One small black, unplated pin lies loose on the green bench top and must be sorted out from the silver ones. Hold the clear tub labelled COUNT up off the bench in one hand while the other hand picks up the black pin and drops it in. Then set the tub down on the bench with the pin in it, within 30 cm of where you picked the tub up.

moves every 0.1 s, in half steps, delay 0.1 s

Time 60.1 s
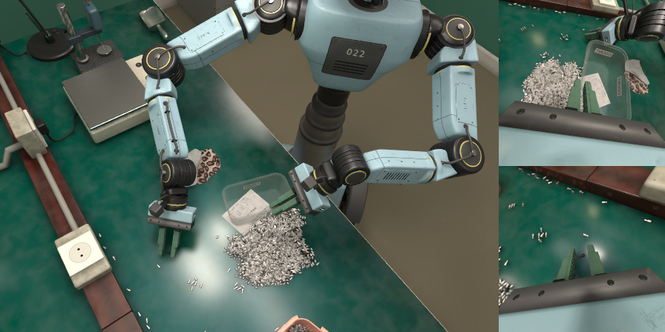C558 R462736331488568428401500517022e455679441 L528706350429567480468494595006e639682377

R499508498
R500500500
hold
hold
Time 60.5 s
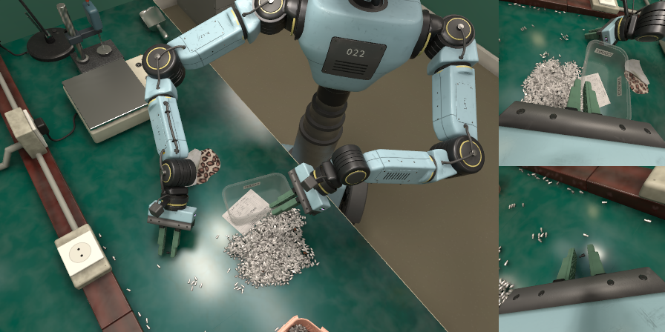C558 R462736331488568428401500517022e455679441 L528706350429567480468494595006e639682377

hold
hold
hold
hold
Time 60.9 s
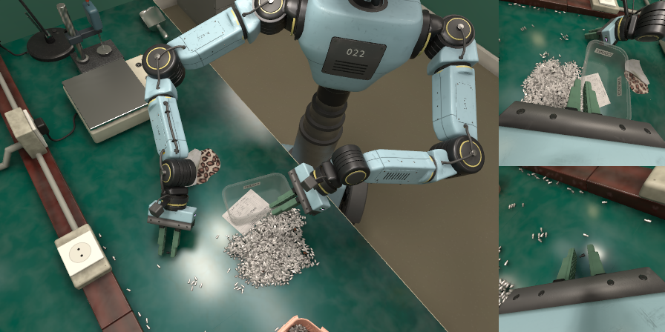C558 R462736331488568428401500517022e455679441 L528706350429567480468494595006e639682377

R498500501500500500478
hold
R500500500
hold
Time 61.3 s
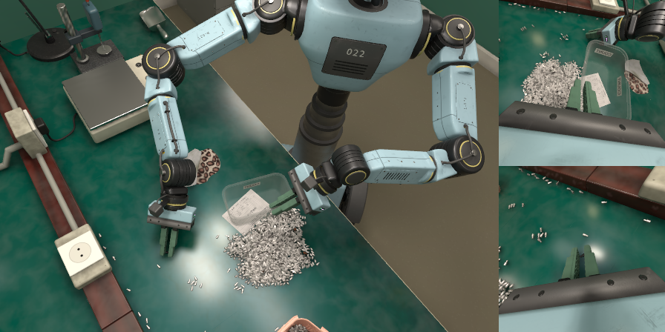C558 R462736331488568428401500517010e455678441 L528706350429567480468494595006e639682377

R500498500
R500486504
R502470511
R504450519
